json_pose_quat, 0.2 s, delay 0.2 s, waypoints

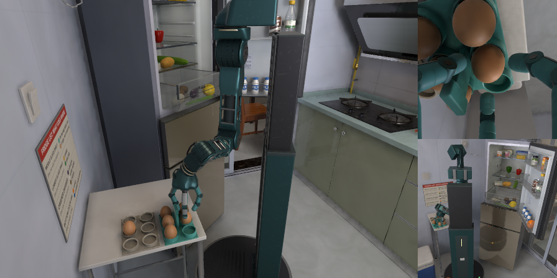R 222 282 885, 1 19 -98, -94 34 6, 51, tips 0 -34 153, 29 17 153, -29 17 153. Base. Camera 16 1031 1529, 14 -90 -42, -99 -14 -2
{"arm": {"position": [0.222, 0.282, 0.885], "rotation": [0.056, -0.571, 0.815, 0.074], "gripper": 0.051, "thumb": [0.000, -0.034, 0.153], "index": [0.029, 0.017, 0.153], "middle": [-0.029, 0.017, 0.153]}, "base": [0.000, 0.000, 0.000]}

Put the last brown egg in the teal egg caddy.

{"arm": {"position": [0.251, 0.286, 0.935], "rotation": [0.053, -0.561, 0.826, 0.024], "gripper": 0.055, "thumb": [0.000, -0.036, 0.153], "index": [0.031, 0.018, 0.153], "middle": [-0.031, 0.018, 0.153]}, "base": [0.000, 0.000, -0.001]}
